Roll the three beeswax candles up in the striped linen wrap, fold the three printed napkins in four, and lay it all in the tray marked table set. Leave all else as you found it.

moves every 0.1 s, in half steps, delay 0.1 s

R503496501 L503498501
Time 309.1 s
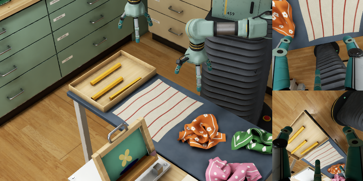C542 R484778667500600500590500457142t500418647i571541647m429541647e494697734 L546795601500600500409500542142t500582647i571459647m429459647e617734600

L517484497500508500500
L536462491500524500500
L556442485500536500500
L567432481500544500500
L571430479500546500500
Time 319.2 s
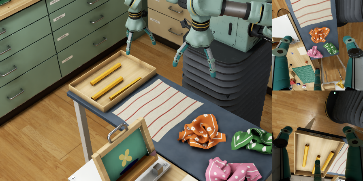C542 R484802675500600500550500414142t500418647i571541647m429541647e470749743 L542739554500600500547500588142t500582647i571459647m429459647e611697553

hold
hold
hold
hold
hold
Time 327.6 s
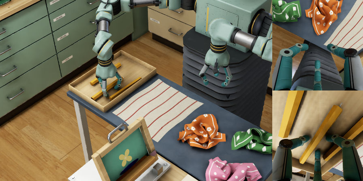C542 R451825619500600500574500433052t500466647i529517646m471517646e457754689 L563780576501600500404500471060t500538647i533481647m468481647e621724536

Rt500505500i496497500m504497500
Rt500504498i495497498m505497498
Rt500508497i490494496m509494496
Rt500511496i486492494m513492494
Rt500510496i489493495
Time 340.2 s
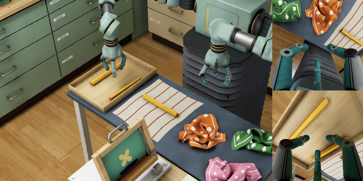C542 R456812638500600500588500452053t500466647i530517647m470517647e458748707 L563780576500600500404500471060t500538647i533481647m468481647e621724536

R443520550500544500500
R459516537501532502500
hold
hold
hold
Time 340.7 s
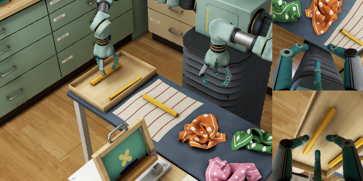C542 R447816646500600500574500433053t500466647i530517647m470517647e459751715 L563780576501600500404500471060t500538647i533481647m468481647e621724536

hold
R503496501500500500500
R503500501
R503508501e499500494
R503518501e499500494
R504522500500502500500e498506492
R504522500
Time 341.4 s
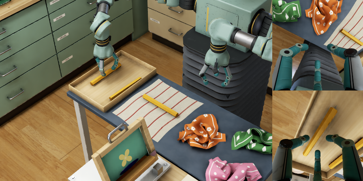C542 R447818646500600501574500433053t500466647i530517647m470517647e459751715 L563780576501600500404500471060t500538647i533481647m468481647e621724536

R504522500
R503524501
R503524501
R503520501
hold
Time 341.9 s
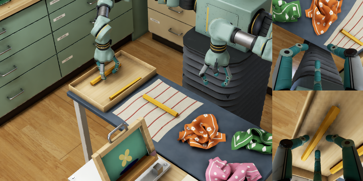C542 R447823646500600501573500432053t500466647i530517647m470517647e459753714 L563780576501600500404500471060t500538647i533481647m468481647e621724536

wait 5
R504496500
hold
hold
R504496500
hold
hold
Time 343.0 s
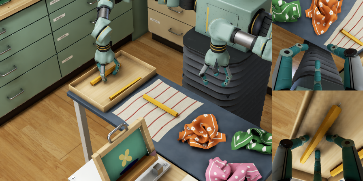C542 R448825646500600501573500432053t500466647i530517647m470517647e459754714 L563780576501600500404500471060t500538647i533481647m468481647e621724536

hold
Rt500509500i493496500m507496500
Rt500513500i490494500m510494500
Ri490494500m511494500
Rt500504499i495497499m505497499
Rt500507497i492495496m508495496
Rt500511495i488493494m512492494
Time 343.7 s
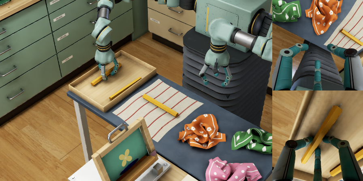C542 R448825646500600501573500432033t500476647i521512647m479513647e459754714 L563780576501600500404500471060t500538647i533481647m468481647e621724536

hold
Rt500512495i490493495m510493495
hold
R500498500i494494497
hold
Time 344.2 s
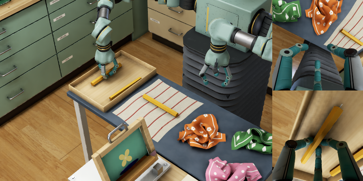C542 R448825646500600500573500432020t500478646i512510643m488511643e459754714 L563780576501600500404500471060t500538647i533481647m468481647e621724536

hold
hold
hold
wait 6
R502482499498500501500
R502466499
